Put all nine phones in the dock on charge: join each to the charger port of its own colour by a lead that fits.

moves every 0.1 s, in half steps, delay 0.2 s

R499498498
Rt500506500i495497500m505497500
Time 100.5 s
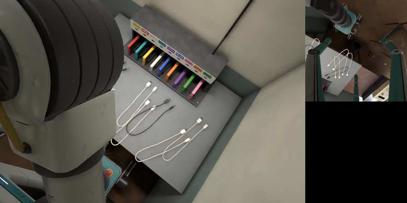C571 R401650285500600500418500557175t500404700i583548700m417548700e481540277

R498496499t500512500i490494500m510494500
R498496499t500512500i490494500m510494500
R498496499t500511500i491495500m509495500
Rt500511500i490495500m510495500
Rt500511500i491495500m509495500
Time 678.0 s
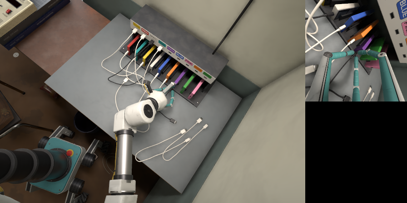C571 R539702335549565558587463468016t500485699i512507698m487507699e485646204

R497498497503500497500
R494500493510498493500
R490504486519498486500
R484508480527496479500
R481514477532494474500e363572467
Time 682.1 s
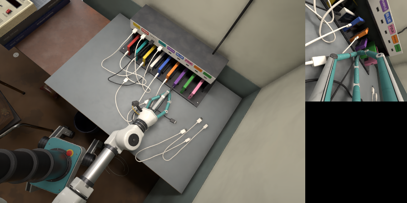C571 R535706330558528576577452458000t500498700i508505699m494505701e434670208

hold
R499498502
R502494506502500499500
R505492511
R508490514503500497500
R510492514
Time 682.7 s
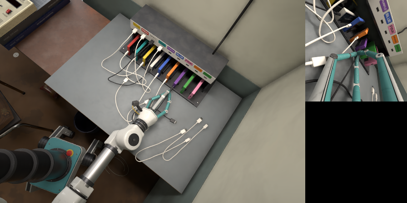C571 R535705330558527576577452458000t500498700i508504699m494505701e434670209

R508494514
R510494514
R511494516t500509496i490495496m513492494
R511492516t500510496i489494496m515491494
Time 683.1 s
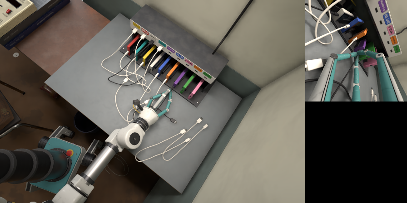C571 R536705332559526577577452458000t500499699i508504699m495504700e434671211

R512492513t500511496i489495496m516492493
R510492514t500513495i489496496m518492492
R513492515t500514494i488495495m520491491
R513492517t500516494i487495496m521491491
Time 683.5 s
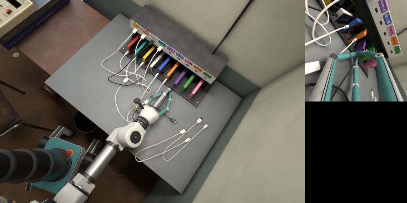C571 R537704333559526577577452458000t500498700i505500696m494501700e435671212

Rt500517493i485494495m523490490
Rt500519493i484493495m524489489
Rt500520492i483492494m525489488
Rt500521491i481492493m527488487
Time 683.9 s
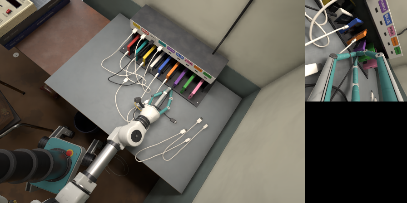C571 R538704334559526577577452458000t500497700i505500696m493500700e436671212

Rt500522490i480491492m528487486
Rt500523490i479490492m529487486
Rt500524489i478490491m531486484
Rt500525489i476489490m532485483
Rt500526488i475488489m533485482
Rt500527487i474487488m534484481
Rt500528487i473487488m535483481
R503494503t500527487i474487488m534484481
R497494497t500525489i476489490m532486483
R494496493t500523490i478489491m530487485
R493496490t500522490i479490491m529487485
R493496490t500521491i479490491m528487486
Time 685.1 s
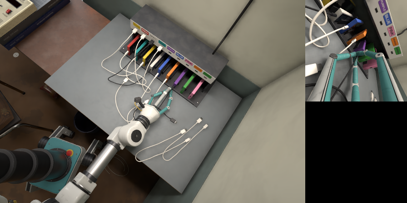C571 R538704334559526577577452458000t500498700i505501696m494500700e436671212

Ri479490491
Rt500520491i480490491m527487486
Ri480490492m527487487
hold
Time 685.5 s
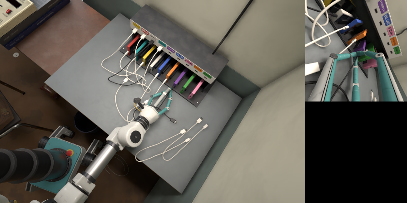C571 R537704333559526577577452458000t500498699i506502697m494501700e435671211

Rt500519492m526487487
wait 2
R493498492t500516493i483492493m523489489
R490500488t500504496i493498497m511496494
R490500488t500490499i504504501m497504498
R491498492t500486500i508506502m492507499
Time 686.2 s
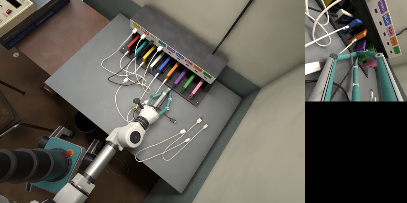C571 R537704333559526577577452458000t500498699i506502698m494502701e434671211

R492496494i507506502m492507500
R491494492m492506501
R488490487m498502500
R484484480m501500500
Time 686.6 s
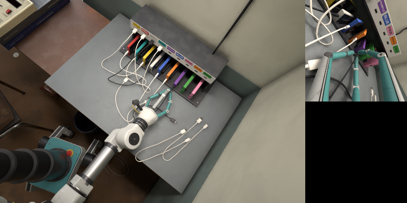C571 R536704331559526577577452457018t500484699i513507699m486508699e432671210

R477478471m502499500
R473472466500502500500m501499500e495482454
R477474471501506502500e493486462
R484478480501510504500e490492480
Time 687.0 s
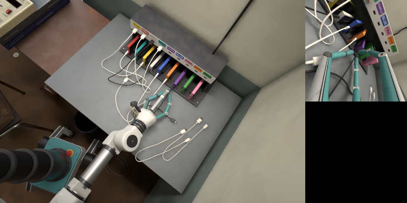C571 R533702328559526577577452457020t500484699i514508699m486509700e431669205

R488484489502516508500e484500496
R491486492500520508500e481504506
R491486492501522510500
R493484492501524510500
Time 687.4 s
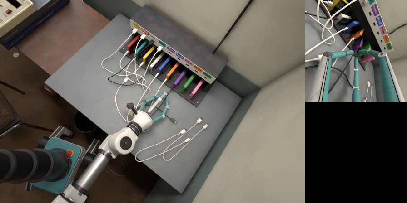C571 R531699325562527574575454454020t500484699i514508699m486509700e429668202

R493484490501526512500
R493484490501530512500
R492482488502532514500
R490482488502532514500
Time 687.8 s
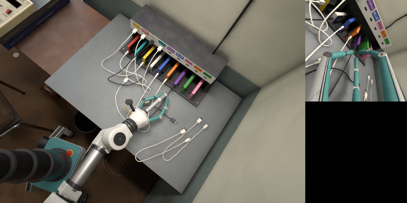C571 R531697322570531564571459443020t500484699i514508699m486509700e424669205

R490482488502534514500e462512547
R492482488502536514500
R494484485503540516500
R494486485501542518500
